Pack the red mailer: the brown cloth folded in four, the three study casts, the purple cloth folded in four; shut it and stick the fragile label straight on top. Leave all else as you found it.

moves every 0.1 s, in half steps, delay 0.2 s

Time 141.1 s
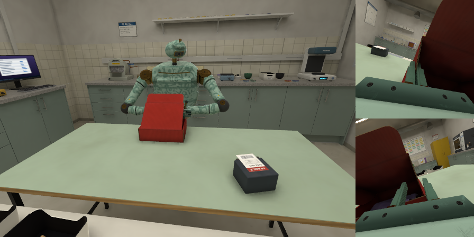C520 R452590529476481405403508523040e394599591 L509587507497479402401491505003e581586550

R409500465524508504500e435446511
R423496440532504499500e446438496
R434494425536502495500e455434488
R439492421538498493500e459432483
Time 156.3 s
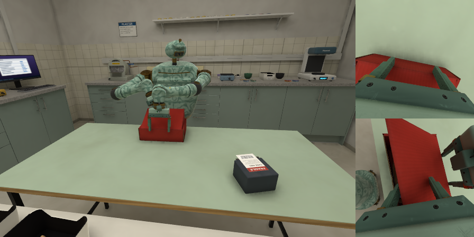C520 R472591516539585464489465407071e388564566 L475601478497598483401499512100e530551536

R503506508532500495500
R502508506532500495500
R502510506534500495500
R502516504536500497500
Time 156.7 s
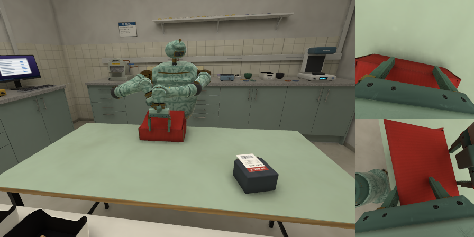C520 R472591517540589480488483402072e390561564 L475601478498598483401500512100e530551536

R502524502536500497500
R502534502534500497500
R502542500530500498500
R500544498 L500500502502500500500
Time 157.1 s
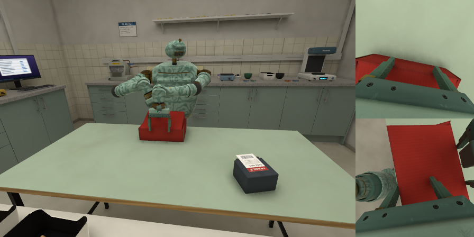C520 R472591518542590495489500401077e392558562 L475601478498598482401500512100e529551536

R500540496520500498493
R500534496
hold
R502504502 L500500502
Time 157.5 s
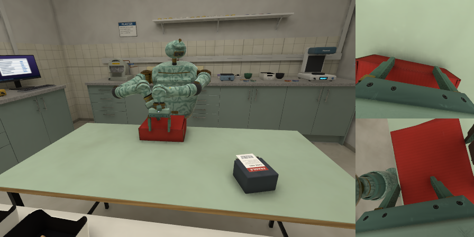C520 R472596519543590503489508401072e393561562 L475601478498598482401500512100e530551536

hold
hold
hold
R500500500500500500500 L500500500500500500500
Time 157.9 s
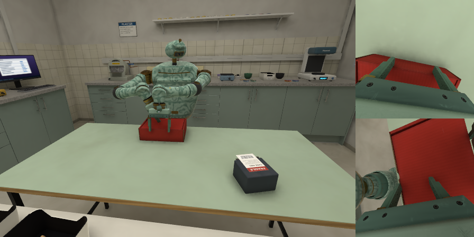C520 R472597518544590506489512401071e395561561 L475601478498598482401500512100e530551536

hold
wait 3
R500502502502500500500
R500504504504500502500
R500506504
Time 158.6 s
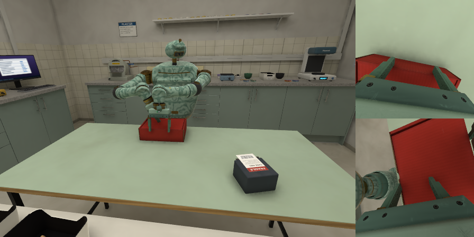C520 R472597518544590506489512401071e395561561 L475601478498598483401500512100e530551536

R500506504502502502497
hold
R500506504504500500500
hold
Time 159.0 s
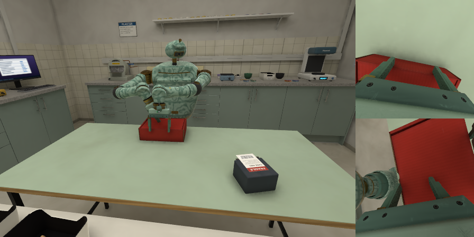C520 R472597518543590506488513402069e395561561 L475601478498598483401500512100e529551536

hold
R500492504 L500484496498500500500
R498478504 L501468492496502500500
R488460499500500502500 L513448491492506501500
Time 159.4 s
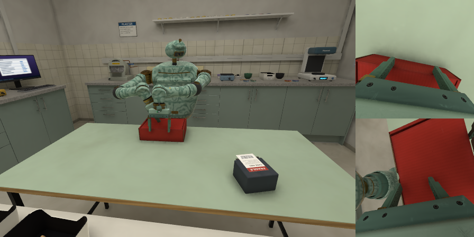C520 R472597518544590507488513402069e395561561 L475602478498598483401500512100e529551536

R471450492498500506500 L527434492488510501500
R448456482497500512500 L544430496482516503500
R429468472497498516500 L553440506482520505500
R415476467495498516500 L549456508486518503500
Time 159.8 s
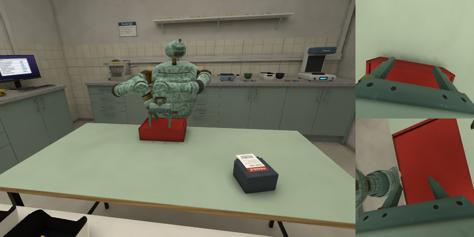C520 R469590517542591507488513402069e393556560 L478591476496597477401500516100e535548534

R407482465493498519500 L533472507492512501500
R403484466494498521500 L514488505496506500500
R405484466494500521500 L504496502
R413484467493500519500
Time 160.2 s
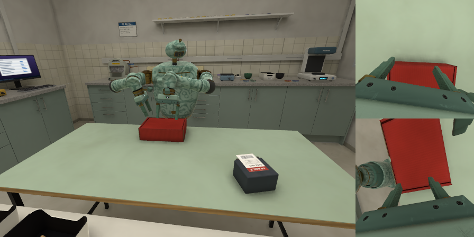C520 R452584510530595504488508401069e390548562 L487582477491594468404500528100e552548532

R419486470493500517500
R440490479495498512500
R463492487497498508500
R483496493498500506500
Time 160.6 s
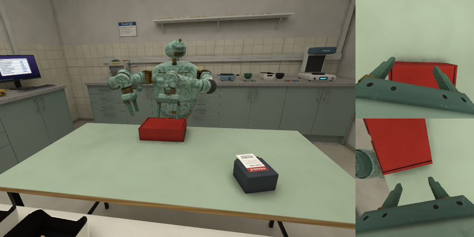C520 R433581503518598500487502401069e387544564 L488581477490594467404500529100e553548532

hold
hold
hold
hold
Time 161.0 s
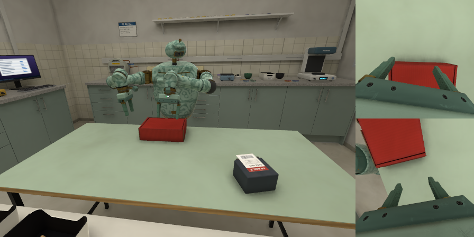C520 R427580501514599499488500401069e387543564 L488581477490594467404500529100e552548532

hold
B503505496
B507512488
B511520478
B514526472
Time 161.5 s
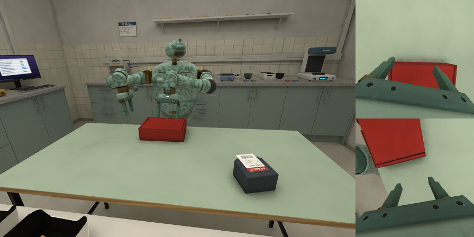C520 R427580501514599498487500401069e387543563 L487581476490594467405500530100e553548531

B517530468
B517531468
B516530469
B514525474
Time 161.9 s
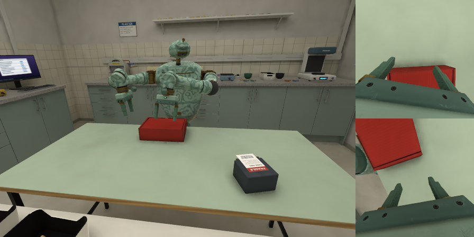C520 R426580499513599497479500402069e391543565 L484581470487594468407500538100e553548520

B510519480
B506510489
hold
hold
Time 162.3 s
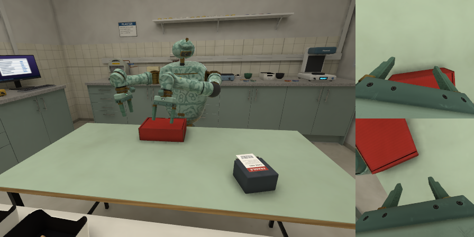C520 R426580498513599497472500404069e396543566 L481581465485594469410500544100e554548509

hold
hold
hold
hold
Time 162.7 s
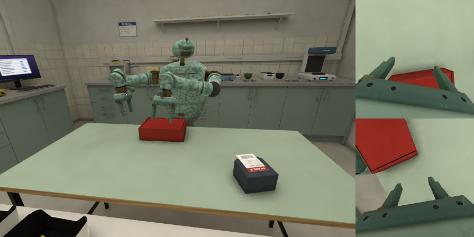C520 R425580498513599496472500404069e396543566 L481581464485594469410500544100e553548508

hold
L514498497498502496493
L529500490493506493500
L553500480489512487493
L572502474484516481493
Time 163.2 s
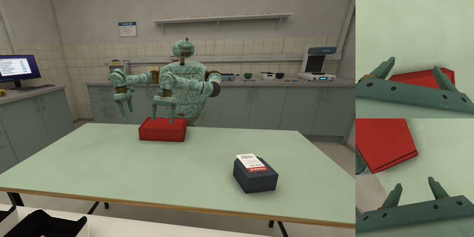C520 R425580498513599496472500404069e396543566 L481581464485594469410501544100e554548508

L584502469482518477493
L590500467482518475493
L589498465480518476493
L589500465480520474493
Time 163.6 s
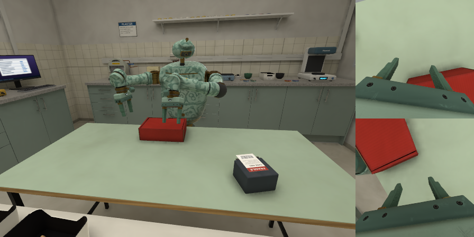C520 R425580498513599496472500404069e396543566 L496582459494592460417518553082e564548506

L589500465480520474493
L589500465480518476493
L589500465480518476493
L589498465482518475493
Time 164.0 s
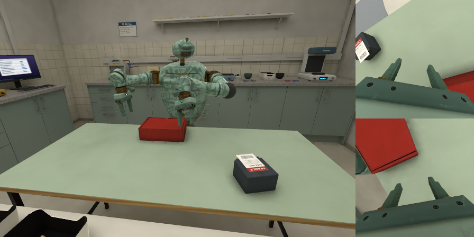C520 R425580498513599496472500404069e396543566 L515582451504585448431540560068e578550507

L589498465482520475493
L589498465480520476493
L588498467480518474493
L588498467480518474493
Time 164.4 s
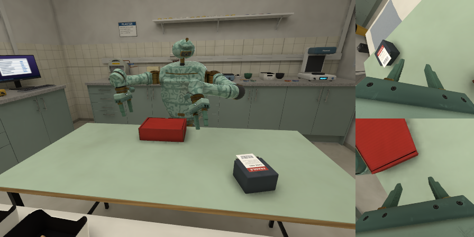C520 R425580498513599496472500404069e396543566 L532582444510577437447557562054e592552510

L587496465480520476493
L587496465480520476493
L582496469480518478493
L574498472482516479493
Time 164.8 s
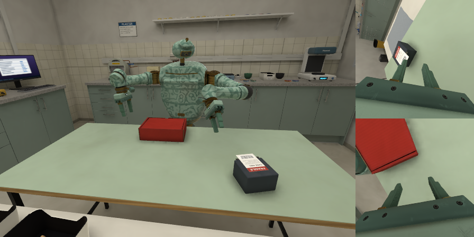C520 R425580498513599496472500404069e396543566 L553582436513563424471576558040e606554516

L557498479487512483500e536492525
L537498487491508489500
L518496495
hold
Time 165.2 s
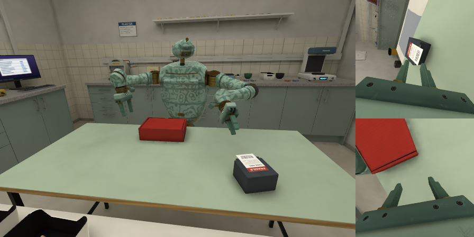C520 R425580498513599496472500404069e396543566 L568581430513553416489585552030e617554523

L500500500500500500500
hold
L500500500
L502508496496500500500
L503522488492500499500
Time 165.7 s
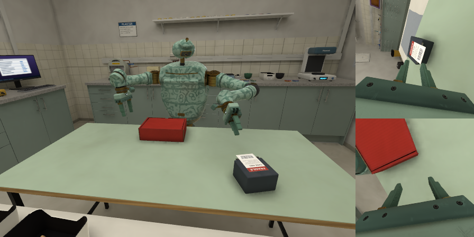C520 R425580498513599496472500404069e396543566 L571581429512550414493587549030e618553524

L504538478488500499500
L506548469484500499500
L507550467482500497500
L508548469484498497500
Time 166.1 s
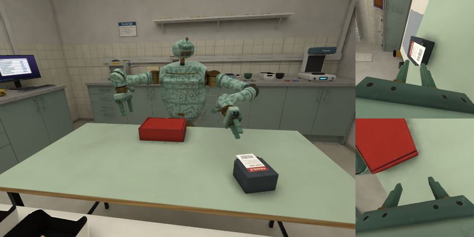C520 R425580498513599496472500404069e396543566 L571586426512545412494589545030e617556524

L506538471488500499500
L506526473
L506514473498500500500
L504508474
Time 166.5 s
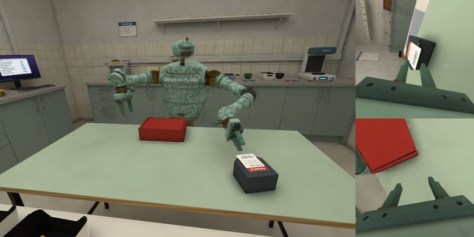C520 R425580498513599496472500404069e396543566 L573596419513535407495594535030e613562523

L502502474
L502498474
L504496480
L503496486
